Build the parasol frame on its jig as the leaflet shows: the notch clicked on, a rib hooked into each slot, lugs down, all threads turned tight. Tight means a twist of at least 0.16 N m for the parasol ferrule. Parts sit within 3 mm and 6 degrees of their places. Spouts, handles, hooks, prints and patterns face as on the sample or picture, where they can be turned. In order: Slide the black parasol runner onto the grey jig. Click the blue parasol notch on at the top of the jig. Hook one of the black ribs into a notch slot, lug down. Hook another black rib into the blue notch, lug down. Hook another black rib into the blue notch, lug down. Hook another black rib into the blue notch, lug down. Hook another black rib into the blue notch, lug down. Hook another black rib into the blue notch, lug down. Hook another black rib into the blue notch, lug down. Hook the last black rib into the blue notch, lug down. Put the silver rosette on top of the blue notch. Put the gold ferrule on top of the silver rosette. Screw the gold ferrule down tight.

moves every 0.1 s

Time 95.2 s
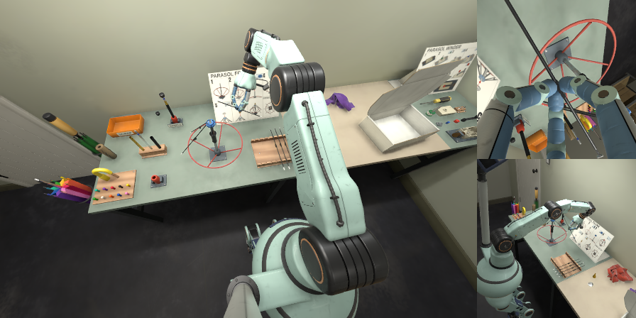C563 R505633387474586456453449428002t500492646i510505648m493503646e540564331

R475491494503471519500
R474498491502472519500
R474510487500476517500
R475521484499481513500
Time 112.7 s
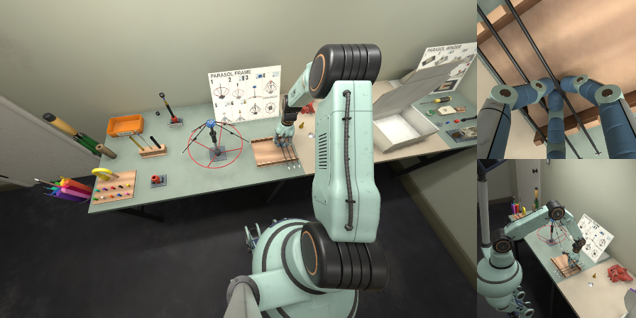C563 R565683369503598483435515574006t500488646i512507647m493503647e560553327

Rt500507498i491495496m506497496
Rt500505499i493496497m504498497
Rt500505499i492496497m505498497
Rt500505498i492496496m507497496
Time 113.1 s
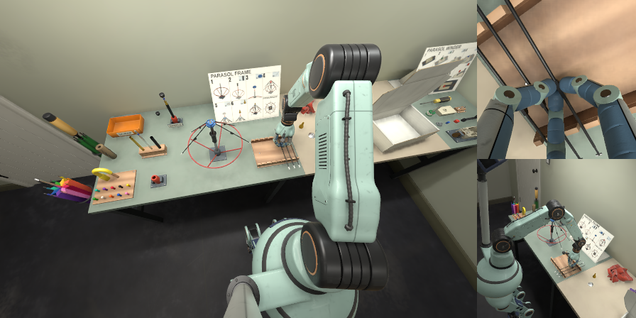C563 R565683369503598483435515574003t500492646i511506647m493503646e560553327

Rt500506497i491495495
Rm508496495
R500499500i491494495
R500493500i490494495
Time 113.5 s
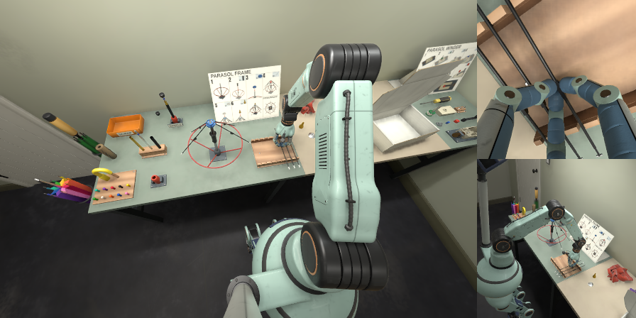C563 R565683369503598483435515574002t500492646i511506647m493503646e560553327

R500486500
R501474501501500499500
R503462504503499497500i490494494
R507450508507497493500
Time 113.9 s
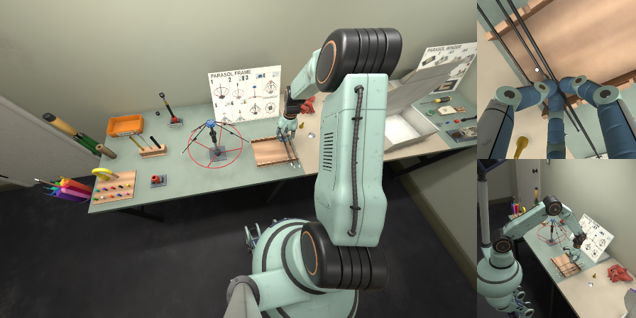C563 R566669370507599486434515574002t500492646i511506647m493503646e559544323

R511444512513495489500
R509447518521491487500t500507497i489494494m509496495
R502456522526487488500t500507496i488493493m510495494
R482463521527483495500
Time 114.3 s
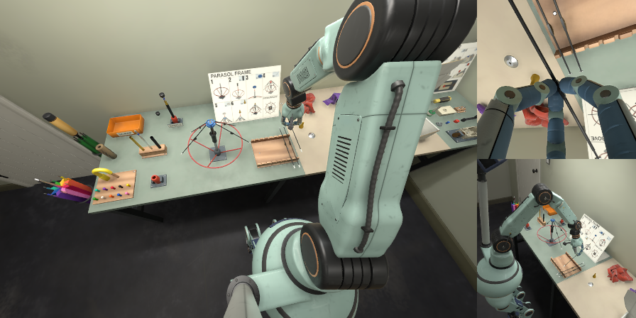C563 R568647379522595522425502566002t500492646i510506647m493503646e555527308

R463467516526480502500t500507496
R450472504521478508500
R443474494516477512500
R444473487514478512500
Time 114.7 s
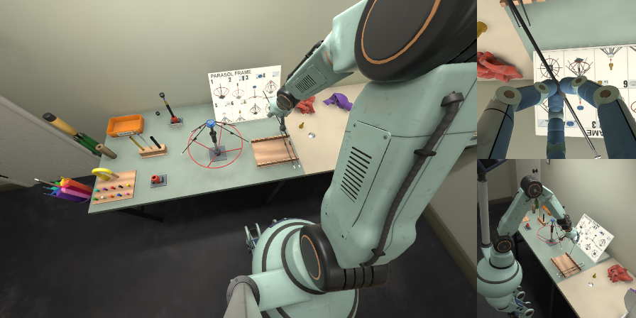C563 R545634381498585553410476535002t500492646i510506647m493503646e552516294

R447474483514480512500
R453481478509482512500
R459490473503484511500
R459498465497484511500
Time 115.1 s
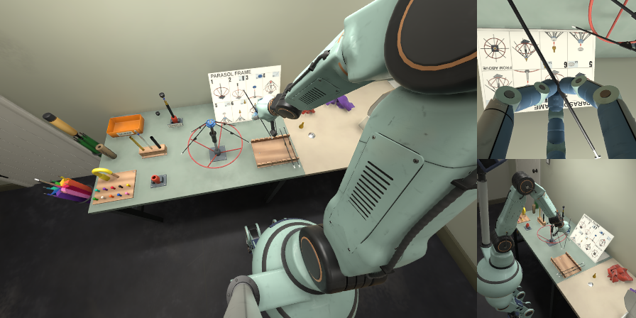C563 R524626370470576558410458508002t500492646i510506647m493503646e552510283

R458503458493483511500
R461509454490484510500
R463516453489484509500
R466524462490487507500
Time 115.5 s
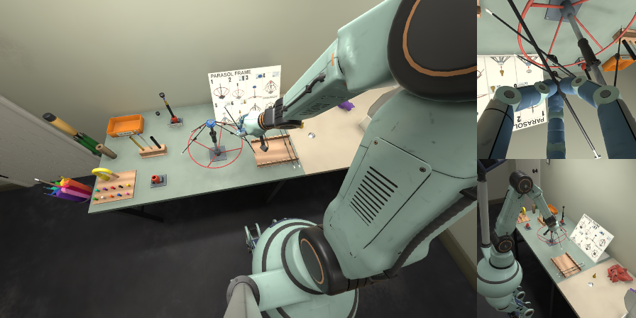C563 R507631349448577537416446494002t500492646i510506647m493503646e551509280

R470530474491490505500
R478529489495494503500
R487523499
R495513501
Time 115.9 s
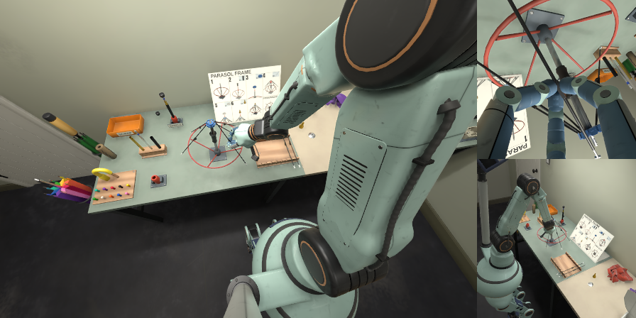C563 R498642344443577528419442492002t500492646i510506647m493503646e546515290

hold
hold
hold
R499504501499499498500
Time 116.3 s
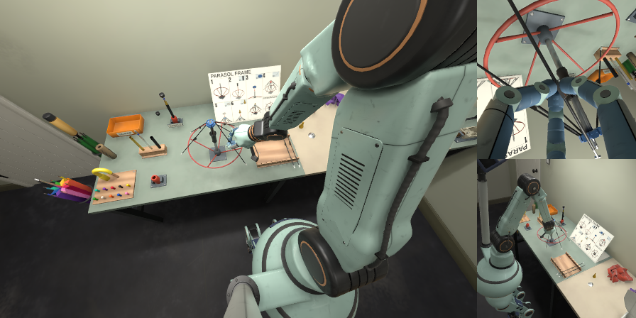C563 R498642344443577528419443492002t500492646i510506647m493503646e545515292

R498507503499499496500
R496508503
R496507503
R497506502
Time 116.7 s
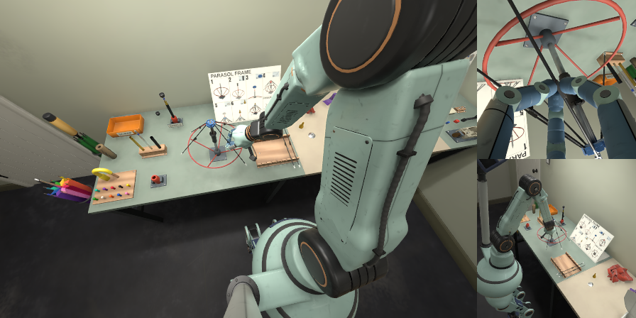C563 R497645346445579527417445491002t500492646i510506647m493503646e544517294

R498506501i488492493m511496494
R499505501
R500505500
hold
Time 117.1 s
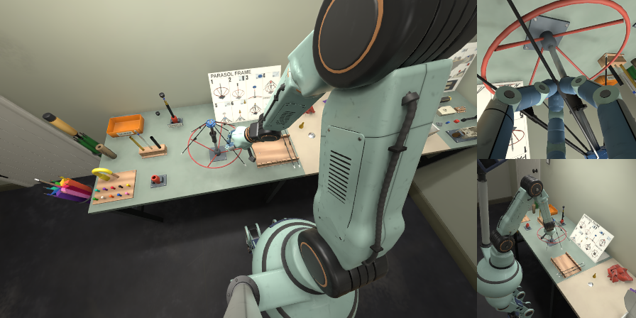C563 R496648346445579527417445491002t500492646i510506647m494503646e543519296

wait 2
R500501500
Rt500505498i491494495m508497496
R500501500500500501500t500502499i497498498m503499498
Rt500499500i501500500m499500500
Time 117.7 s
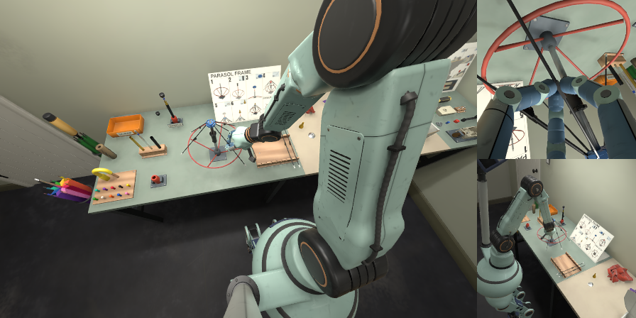C563 R496648346444578528417444492003t500492646i511507647m493503646e543519297

Rt500497500i503501500m497502500
Rt500495500i504502500m496502500
Rt500492500i505503499m493505500
Ri503502500
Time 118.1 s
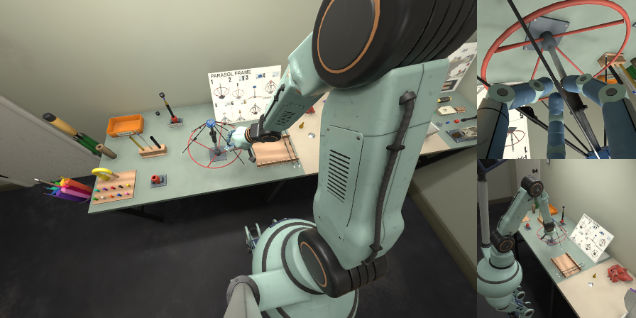C563 R496648346444578528417444492015t500485646i515509646m488507646e543519297

Ri501500500
Ri499499500
Rt500500501
hold
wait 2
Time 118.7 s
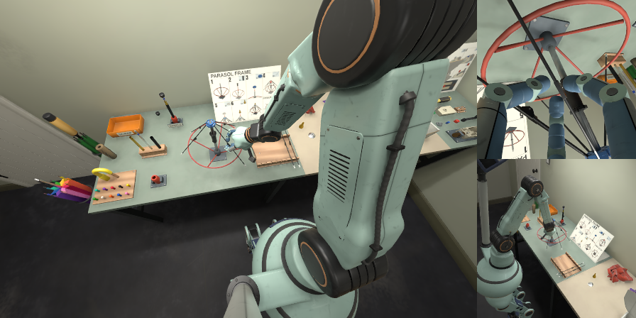C563 R496648346444578528417444491018t500483647i515509646m485509646e543519297

R504495498
R508488497
R512480500501501499500
R517475507502503498500
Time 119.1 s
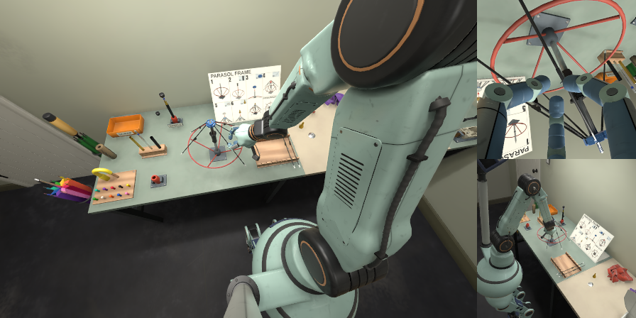C563 R500641346445579529417445492018t500483647i515509646m485509646e545516292

R524476522505507496500
R531479538509511494500
R536486547510513491500
R539492548509514490500
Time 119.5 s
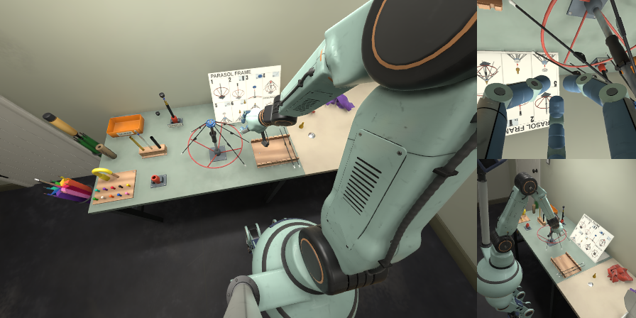C563 R515634363460579547411455500018t500483647i515509646m485509646e550512287

R540497544508515489500
R542502539505516488500
R546510533499517488500
R550516528493518488500
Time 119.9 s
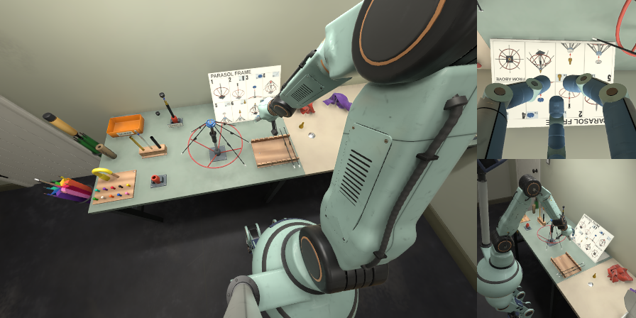C563 R535636379486582555407470521018t500483647i515509646m485509646e551515292

R554519524490519488500
R558519520489520488500
R560518514487522488500
R559518507485523488500
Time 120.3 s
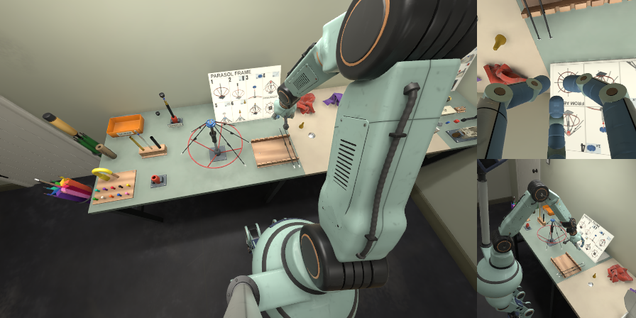C563 R561645386516591539415492552018t500483647i515509646m485509646e553522303

R551523496480522493500
R537529485475521500500
R518535478473517508500
R501539477475512514500
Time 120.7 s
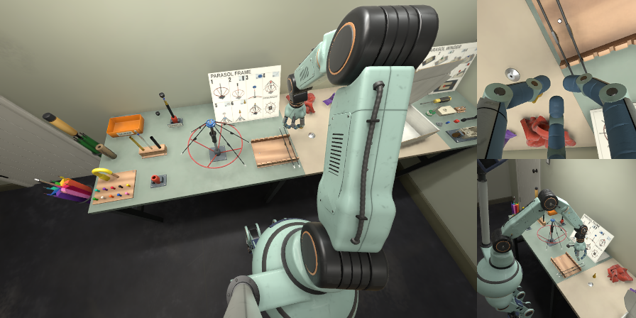C563 R574659378517599498432513572018t500483647i515508646m485509646e559535316

R494541481482508513500
R495540486489505509500
R498533490495502505500
R499522494499501502500
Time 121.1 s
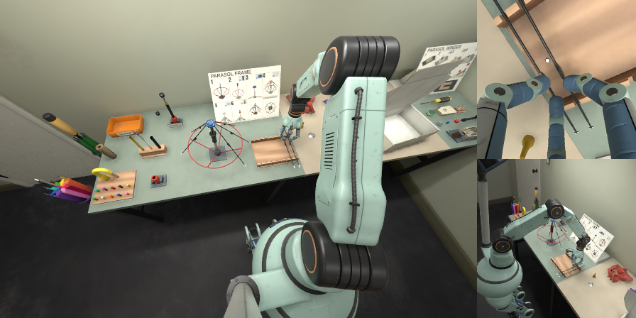C563 R572674372504598482435516574018t500483647i515508646m485509646e563548325

R500512497
R500504499500500500500
hold
hold
R500507498500500501500
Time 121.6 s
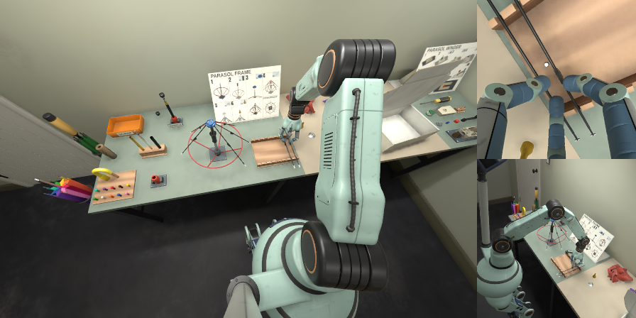C563 R572676372504598482435516574018t500483647i515508646m485509646e563550326

R500514496
R500516496
R500515497501500500500
R500509498
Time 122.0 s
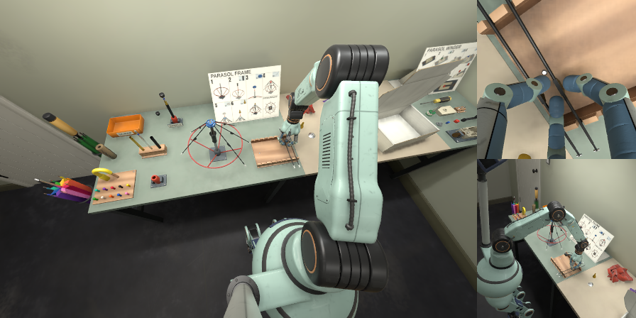C563 R572683370503598483435515574018t500483647i515508646m485509646e563553328

hold
hold
R500500500t500506499i496498500m503498500
hold
Rt500505500i496498500m504498500
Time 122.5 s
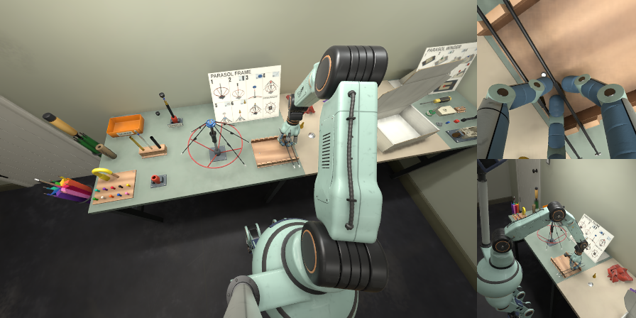C563 R572683370503598483435515574012t500488646i513507647m487508646e563554328

Rt500504500i496498500m504498500
Rt500502500i496497500m504498500
Rt500499500i500500499m504498500
Ri501500499m504497500
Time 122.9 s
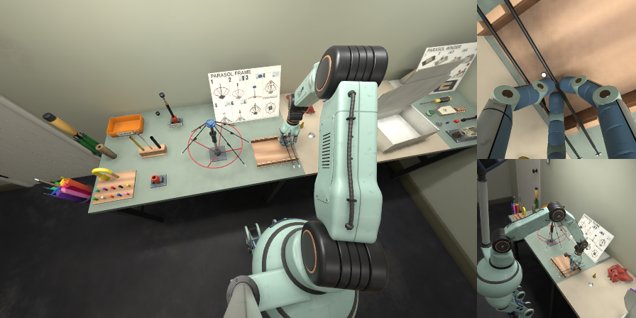C563 R572683370503598483435515574007t500489647i511506647m490506647e563553328

Rm505497500
Rm505497500
Rt500504498i495498498m504498497
Rt500505498i494497497m505498496
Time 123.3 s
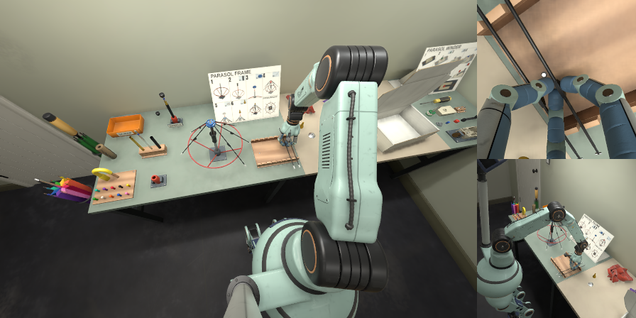C563 R572683370503599483435515574006t500489646i512506647m493503647e563554328

hold
Rt500504498i493497497m505498497
Rt500504498i493496496m506497496
Ri492496496m507497496
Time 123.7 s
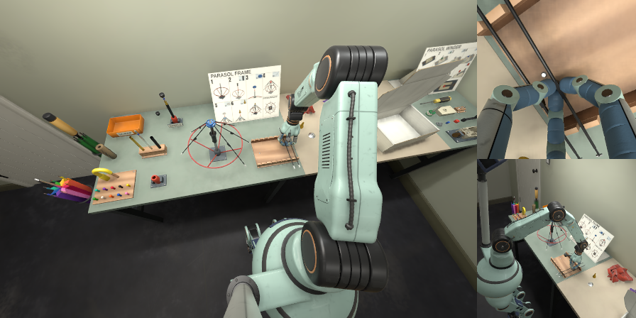C563 R572683370503598483435515574003t500491646i511506646m493503646e563554328

R500499500t500504498
R500494500
R500486500
R499475500
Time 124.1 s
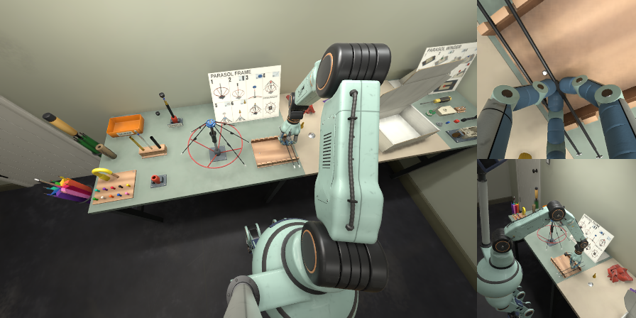C563 R572680370503599483435515574003t500491646i511506646m493503646e563551327

R497465500500500498500
R489454496501501493500
R480448491502501488500
R473453488505501484500t500505497i491495495m508496495
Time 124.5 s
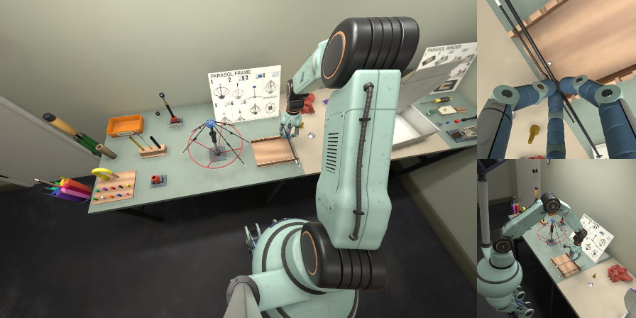C563 R567661368513598485437519575003t500491646i511506646m493503646e557537318

R468463488509501483500t500506497i490494495m509496495
R464471489513500484500t500507497i489494494m510496494
R462477490516499487500
R459479490518498491500t500506497
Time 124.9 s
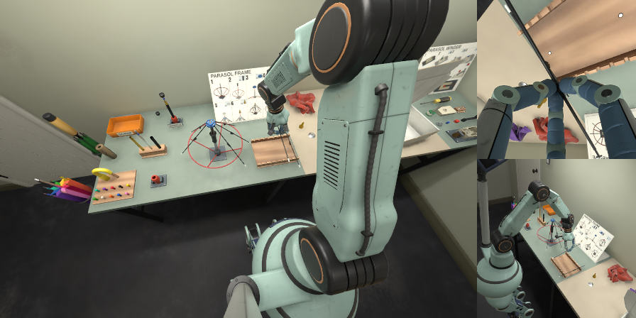C563 R553647363535594504442519579002t500492645i511506646m494503645e544525304

R457479491519497495500
R454480489520496499500
R450480486520495503500
R447480482519494508500
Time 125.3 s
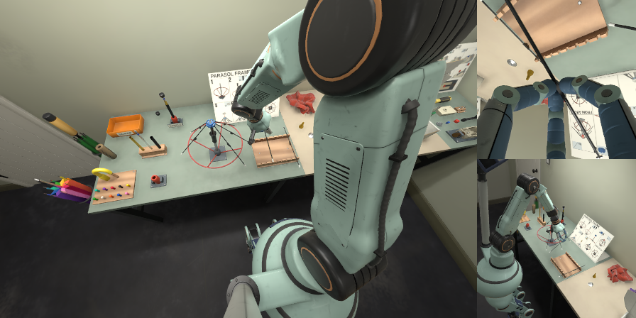C563 R532638359536587534437496578002t500492645i511506646m494503645e537517290

R448482478517493511500
R448484473515492513500
R448485469513492515500
R452489466509492517500
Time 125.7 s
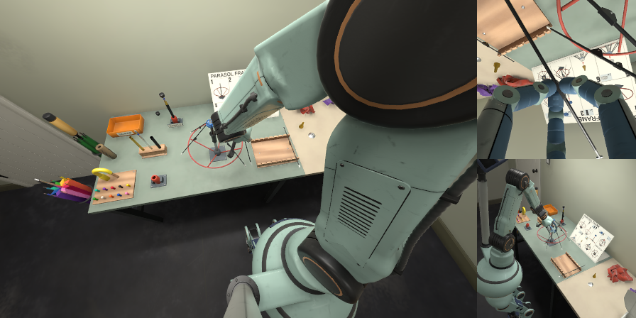C563 R508630348515581557432466566002t500492645i511506646m494503645e537510277

R455494465506491518500
R460502468504491516500
R466510474502492514500
R474519485500494511500
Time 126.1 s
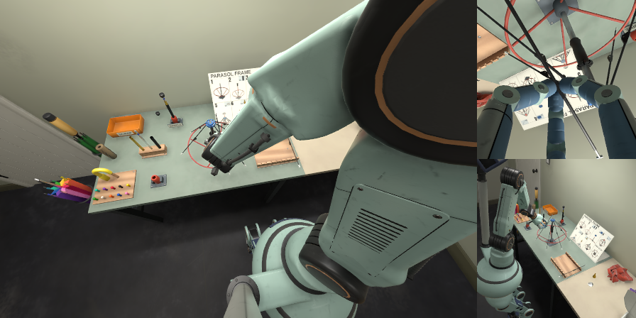C563 R490630334488577563435446554002t500492645i511506646m494503645e536508271

R481526494498496509500
R489526502498497505500
R495522505498498503500
R498512504
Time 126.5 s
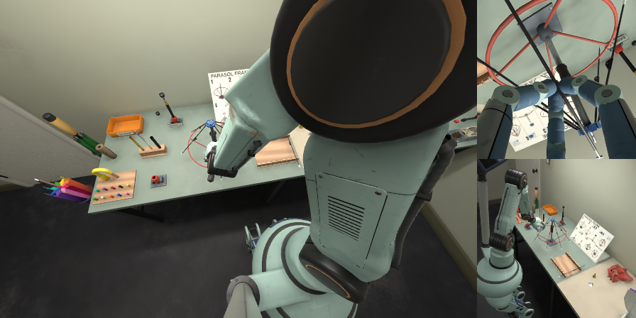C563 R484641333479577560437442552002t500492645i511506646m494503645e528513278

hold
hold
hold
R500504502498500499500
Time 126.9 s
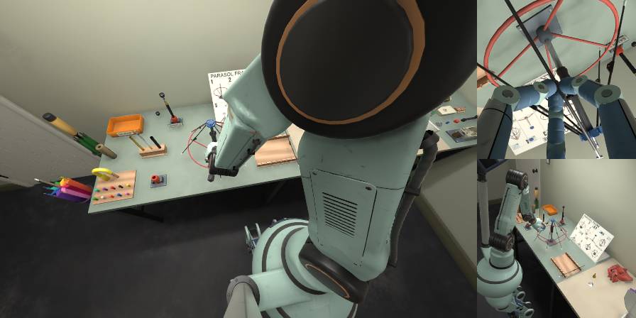C563 R483642333478577560438442552002t500492645i511506646m494503645e527514279

R499507504496500499500
R499508505497501499500
R499508505
R499506504
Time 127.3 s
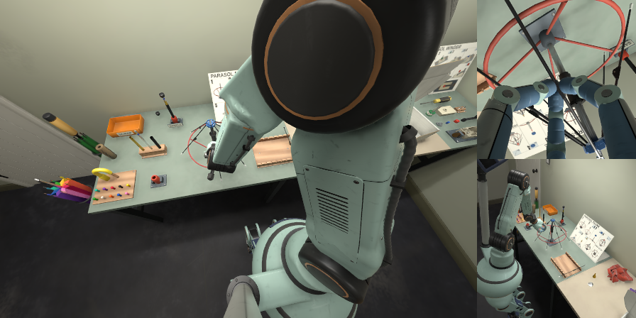C563 R483645335480580557437445555002t500492645i511506646m494503645e525516281

R500505503
R500506501
R500506500
hold
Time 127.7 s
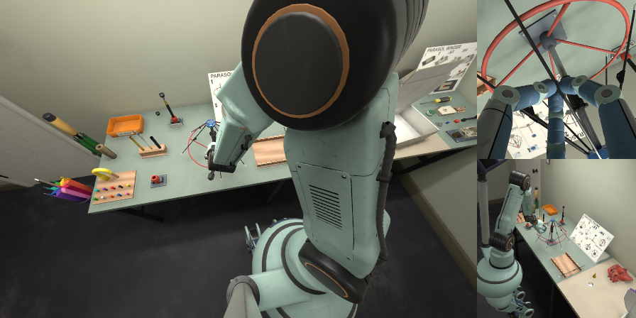C563 R483647336480580557437445555002t500492645i511506646m494503645e523517283

hold
hold
R500501499
R499501499m509496495
R499501499t500502498i493496496m505498496
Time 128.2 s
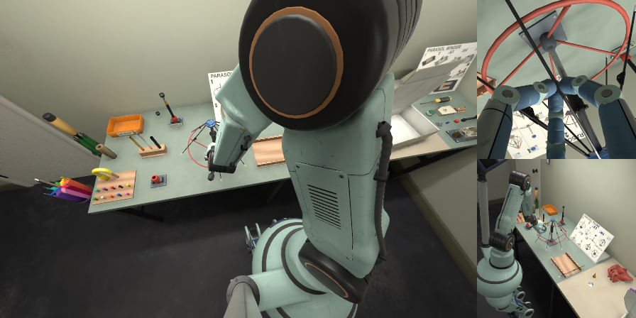C563 R483648335480579557437445555002t500492645i511506646m494503645e523518283

Rt500496500i499500499m497502499
Rt500492501i504502501m492505501
Rt500492502i504503501m492506502
Ri504503501m493506502
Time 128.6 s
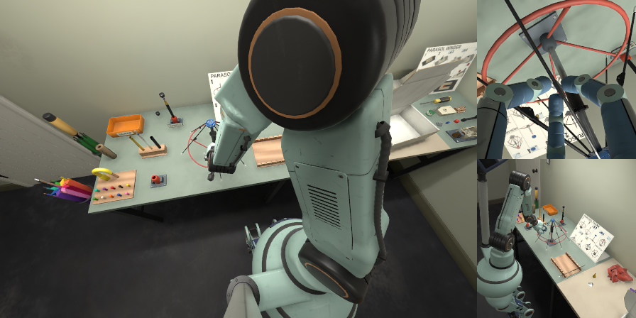C563 R483648335480580557437445555015t500484646i514508647m487507646e523518283

Ri502501501m497503501
Ri501500500m499501500
hold
Rt500501500
hold
R500499499
R502494496
R504487492
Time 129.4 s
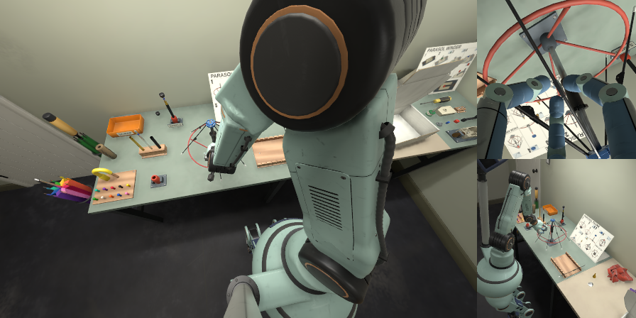C563 R483647335480580557437445555018t500483647i515508647m485509646e524517282

R508480492500500499500
R514476495499502497500
R526482503498504492500
R537492511496506489500
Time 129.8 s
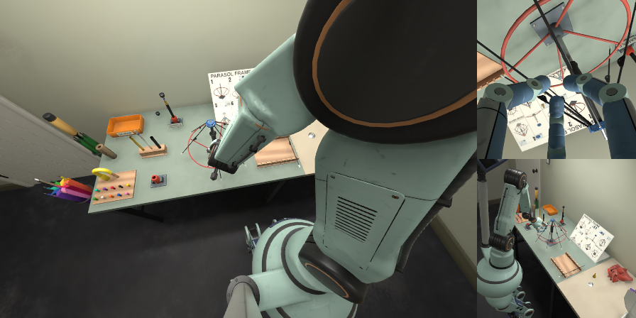C562 R490638333486581557436449557018t500483647i515508647m485509646e532511276

R544503518493507487500
R549511523491508485500
R550518525490508485500
R550522525488507486500
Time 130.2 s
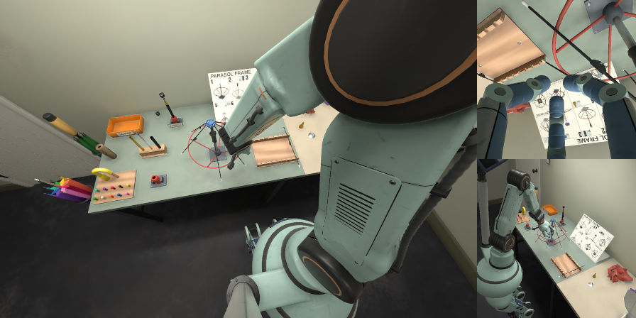C563 R511642342509588546434470569018t500483647i515508647m485509646e535512281

R548523525487506488500
R546523526486506490500
R543521527485505492500
R541519527485503494500
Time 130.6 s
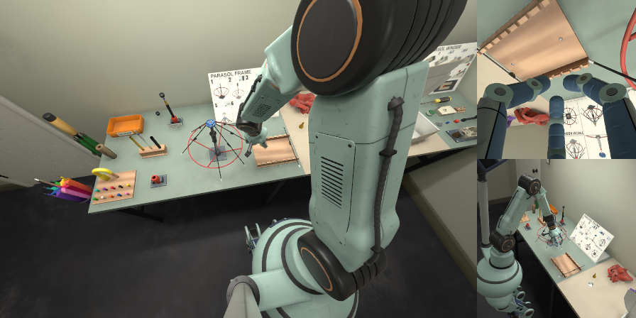C563 R532652353526593525438496578018t500483647i515508647m485509646e537520296

R542517528485503496500
R544515528484502499500
R548512527484501502500
R551510525485501506500
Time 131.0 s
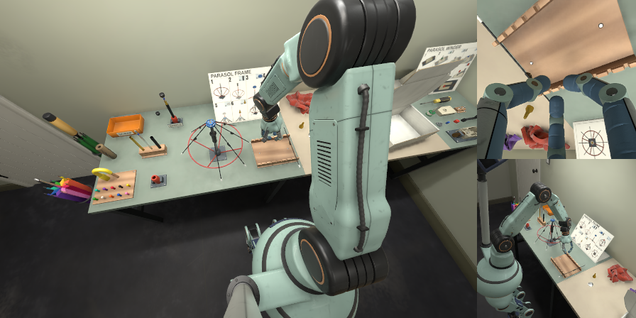C563 R551659365528596501441516579018t500483647i515508647m485509646e545531311

R553511522486500511500
R552515520488499514500
R546524514492498513500
R535531507496498511500
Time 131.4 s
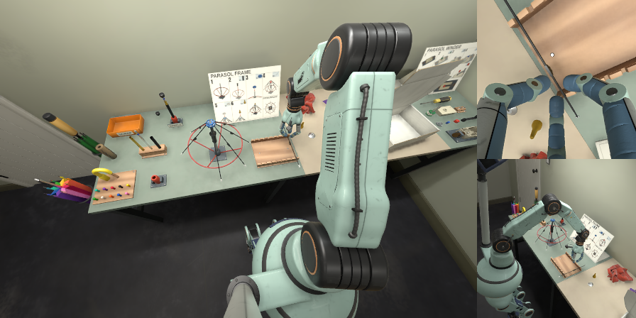C563 R573666373510598483437519575018t500483647i515508647m485509647e561544322

R520530501499499507500
R508524498
R502513498
R500504499
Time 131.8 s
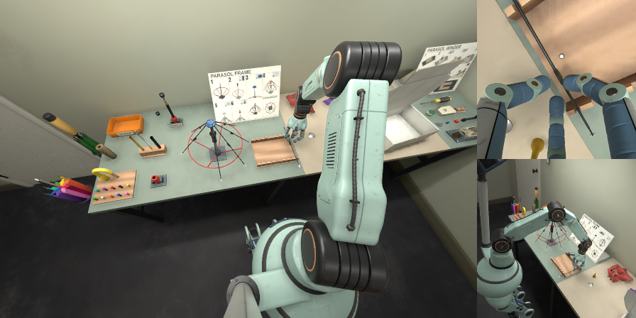C563 R578676373503598482435516574018t500483647i515508647m485509647e567551326

hold
hold
R500506498
R500513496500500501500
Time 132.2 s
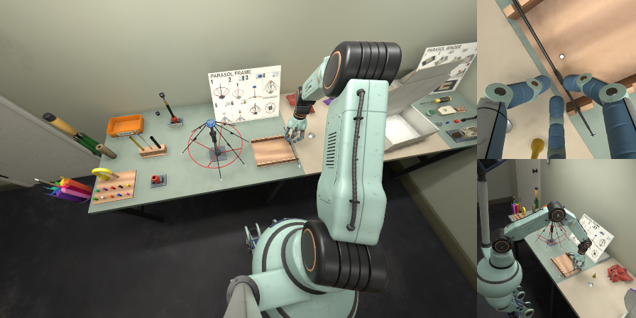C563 R578677373504598483435516574018t500483647i515508647m485509647e567551327

R500516496
R500514497
R500509498
hold
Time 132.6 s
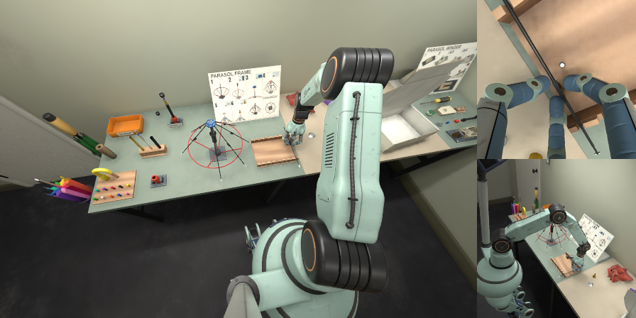C563 R578683371503598483435515574018t500483647i515508647m485509646e567555328

hold
hold
Rt500506500i495498500m504498500
hold
Rt500506500i495497500m504497500
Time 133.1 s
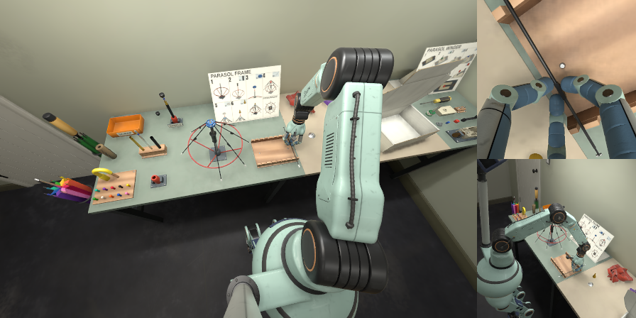C563 R578683371503598483435515574010t500488647i512507647m488507647e567555328

Rt500506500i495497500m504497500
Rt500501500i499499500m504497500
Rt500500499m505497500
Rm505497500
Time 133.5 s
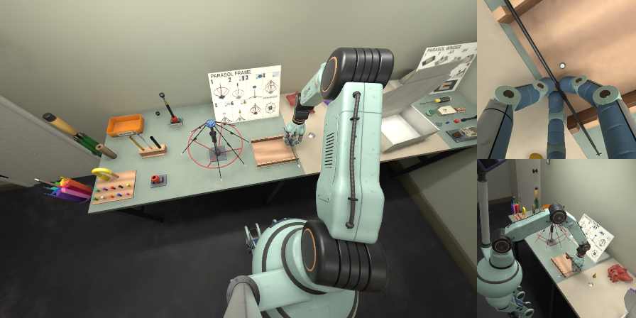C563 R578683371503598483435515574007t500489647i511507648m491504647e567555328

Rm506497499
Rt500505498i494497497m504499497
R500500500t500509496i489494494m508497494
Rt500511495i486493492m511495493
